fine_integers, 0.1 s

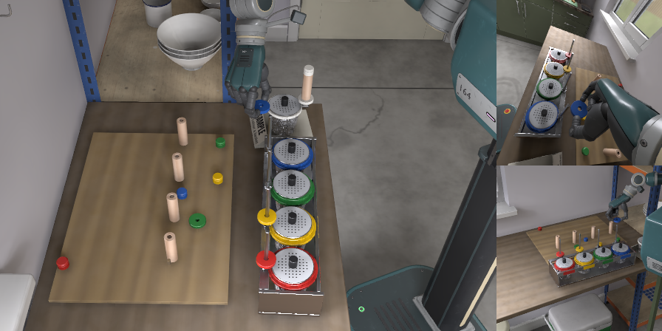R 432 -241 202, -18 16 -97, 69 73 0, 19, tips 17 23 107, 17 69 108, 6 44 65, -10 41 59, -22 41 53. Base. Camera 829 629 1047, -27 -63 -73, -92 38 1
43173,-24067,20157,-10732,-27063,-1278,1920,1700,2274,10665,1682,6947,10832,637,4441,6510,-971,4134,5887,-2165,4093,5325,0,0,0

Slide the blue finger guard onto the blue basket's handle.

43227,-24058,20194,-10745,-27056,-1278,381,1647,2522,10555,1700,6523,10638,639,4443,6501,-982,4121,5920,-2139,4096,5317,-5,-8,-3
